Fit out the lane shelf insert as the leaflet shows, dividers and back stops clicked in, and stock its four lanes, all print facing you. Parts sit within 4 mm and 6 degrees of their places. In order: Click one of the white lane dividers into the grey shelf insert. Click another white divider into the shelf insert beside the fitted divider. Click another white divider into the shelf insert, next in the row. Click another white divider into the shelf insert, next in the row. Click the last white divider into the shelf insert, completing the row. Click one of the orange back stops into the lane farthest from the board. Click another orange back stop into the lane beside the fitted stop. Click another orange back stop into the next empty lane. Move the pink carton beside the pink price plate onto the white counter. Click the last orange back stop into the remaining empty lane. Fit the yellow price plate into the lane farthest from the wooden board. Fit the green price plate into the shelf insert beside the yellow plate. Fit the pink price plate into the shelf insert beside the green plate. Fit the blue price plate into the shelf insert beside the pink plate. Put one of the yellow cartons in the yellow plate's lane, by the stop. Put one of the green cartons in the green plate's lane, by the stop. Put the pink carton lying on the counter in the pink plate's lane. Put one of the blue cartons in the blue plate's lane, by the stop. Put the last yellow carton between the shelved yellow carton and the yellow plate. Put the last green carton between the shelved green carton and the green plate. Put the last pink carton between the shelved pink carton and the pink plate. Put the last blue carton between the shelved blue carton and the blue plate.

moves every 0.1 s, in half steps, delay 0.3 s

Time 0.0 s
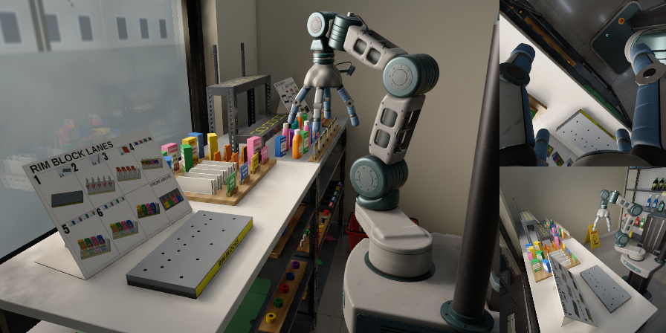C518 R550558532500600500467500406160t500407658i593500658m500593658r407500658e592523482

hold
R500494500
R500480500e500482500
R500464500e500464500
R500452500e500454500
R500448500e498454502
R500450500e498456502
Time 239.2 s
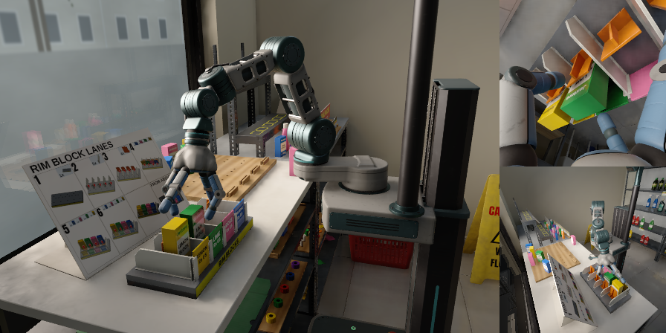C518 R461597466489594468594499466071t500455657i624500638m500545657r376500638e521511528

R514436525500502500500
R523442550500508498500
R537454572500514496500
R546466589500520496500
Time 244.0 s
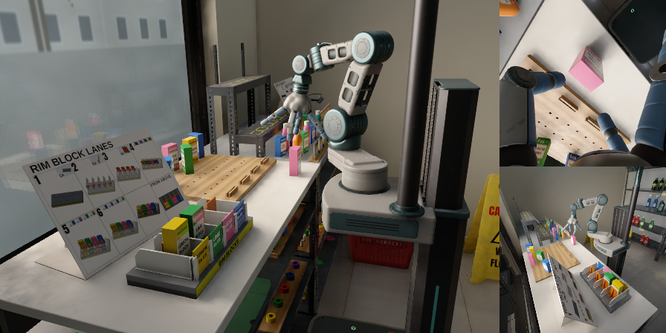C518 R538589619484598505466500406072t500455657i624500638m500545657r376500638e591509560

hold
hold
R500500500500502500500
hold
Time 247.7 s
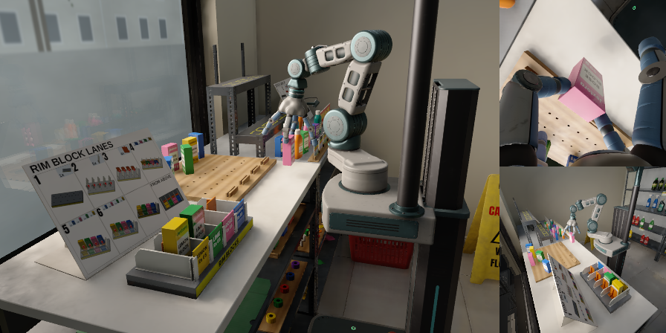C518 R531590617484598506465500406052t500465656i602500654m500536657r402500656e591509564

R413464438
R423468426
R429470417498498502500
R436474410
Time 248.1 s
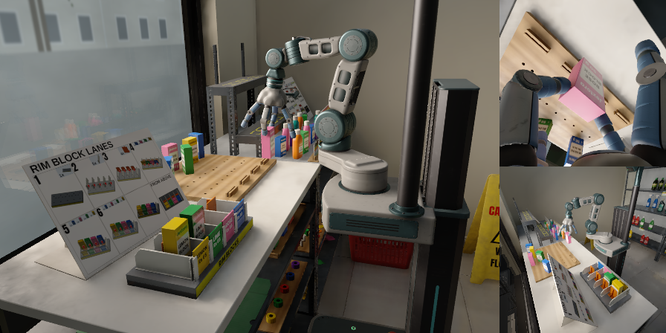C518 R510580609484599506465500406052t500465656i599500656m500536657r402500656e582507568

R445476404
R451480401498500502500
R457482398
R462484396
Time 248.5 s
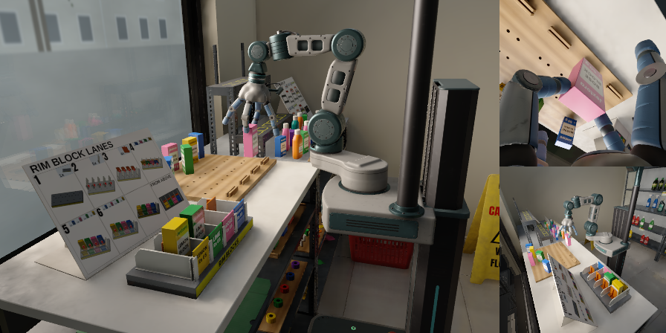C518 R495574592483599504466498406052t500465656i599500656m500536657r402500656e575507567

R462484394498500500500
R464484394
R468486395496498502500
R470488391
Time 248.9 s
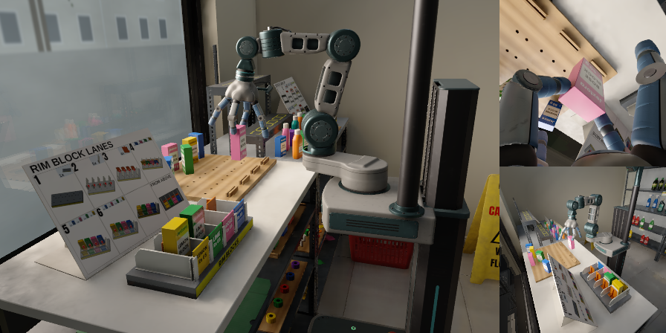C518 R487570573483598504465497406052t500465656i599500656m500536657r402500656e569507565

R472490391
R474492389498500500500
R476492389
R480492390498500502500
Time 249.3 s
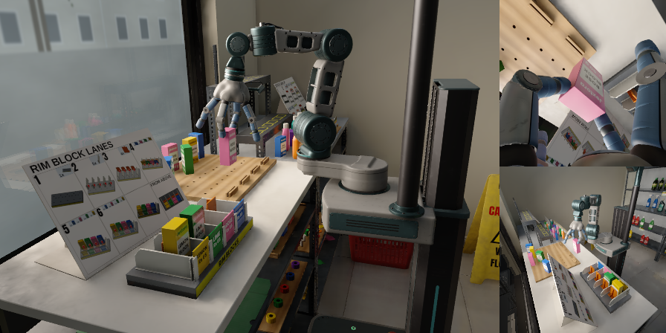C518 R479567547482598502466495406052t500465656i599500656m500536657r402500656e560506560

R482494390
R482498390498500502500
R482502388
R484508388
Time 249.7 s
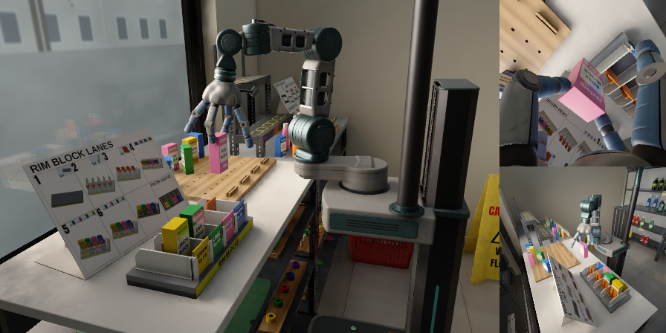C518 R473565524482598501465495406052t500465656i599500656m500536657r402500656e550505551

R486516394t500516495i499500500
R488530413
R490540435
R493542463
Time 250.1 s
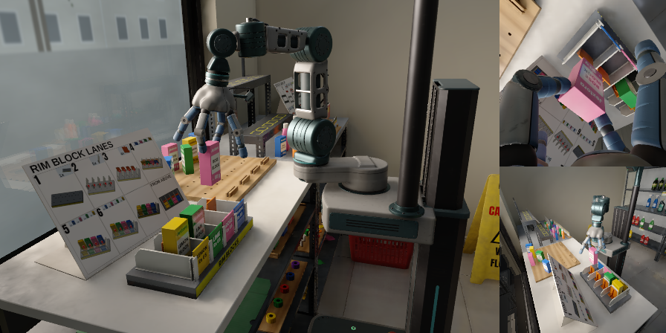C518 R470566500482598500465494406052t500465656i599500656m500536657r402500656e541505538

R497536488t500516494m500473488
R500522500m500474488
Rt500515495m500474489
hold
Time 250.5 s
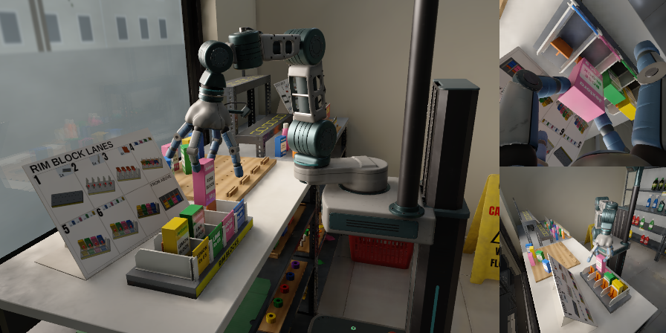C518 R468572485482598501465494406052t500464656i598500656m500535657r402500656e535506529

R502498502498500500500
hold
hold
R500500500
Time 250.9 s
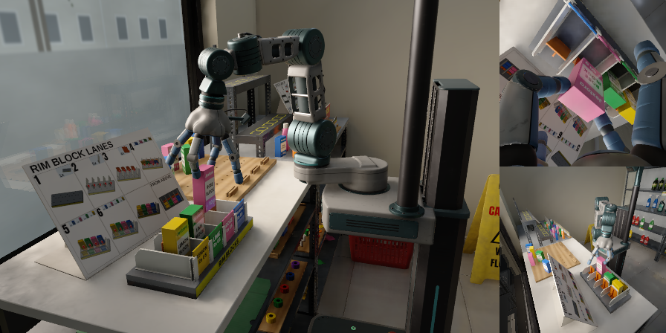C518 R468576484482598500465494406052t500464656i598500656m500535657r402500656e535506529

R500506500
R502518500498500502500
R504536500
R504554502
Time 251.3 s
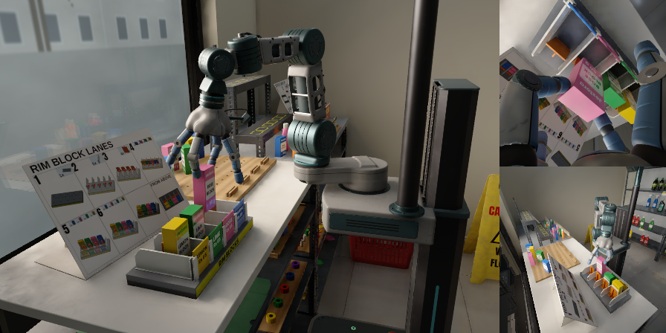C518 R468576485482598499465493406052t500464656i598500656m500535657r402500656e535506530

R500564502
R500564500
R502552500
R502536500
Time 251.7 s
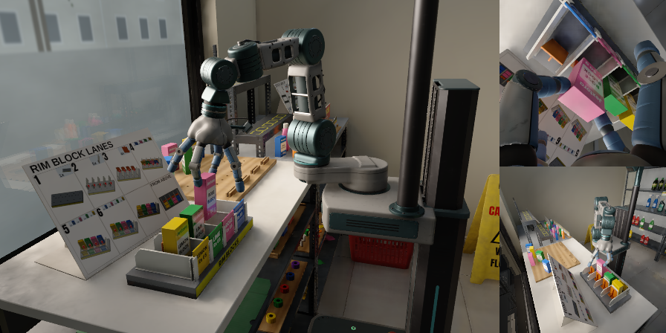C518 R468584485481598499465492407052t500464656i598500656m500535657r402500656e535506531

R500518500
R500506500
hold
hold
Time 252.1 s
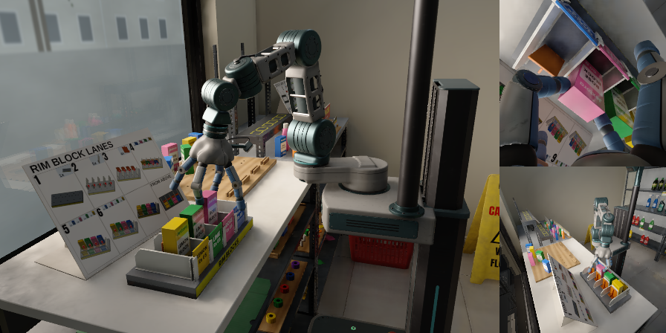C518 R468595485481598499465492407052t500464656i598500656m500535657r402500656e532507529

Rt500508498m500487496
Rt500501500m500501500
Rt500498500m500502500
Rt500497500m500502500
hold
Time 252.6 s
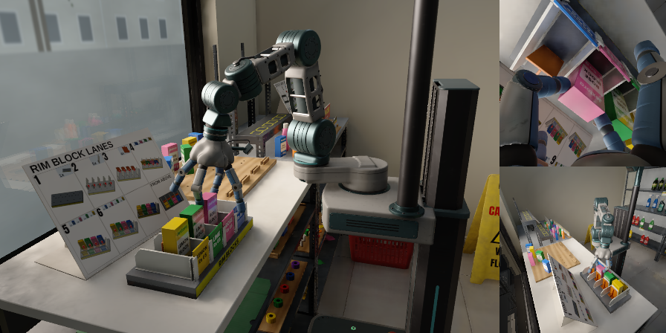C518 R468596485481598498465492407053t500464657i598500656m500536657r402500656e532507529

hold
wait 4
R500490500
R500474500
R500456504
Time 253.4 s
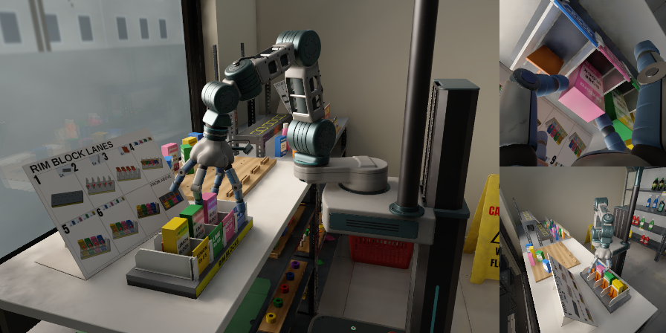C518 R468596485481598498465492407059t500461657i598500656m500539657r402500656e532507529

R499442510
R495436528t500499500i510500495m500501500r490500495
R491442555502502502500i517500490m500502500r485500491
R486452583504504504500t500498500i517500489r482500488
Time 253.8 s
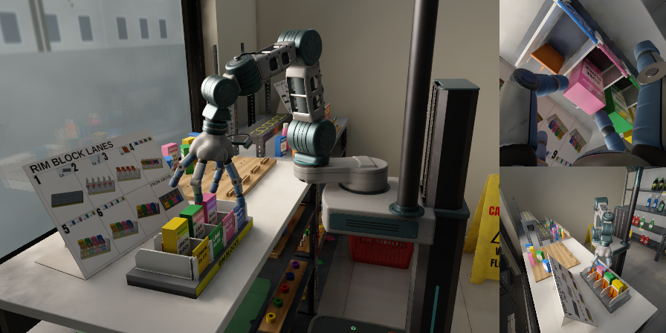C518 R468591485481598498466492406059t500461657i598500656m500539657r402500656e533507530

R486464601504504504500i514500490m500502500r484500488
R486476609506504505500i511500492r489500492
R483484613506504505500r493500495
R481488613506504505500i505500496r496500497
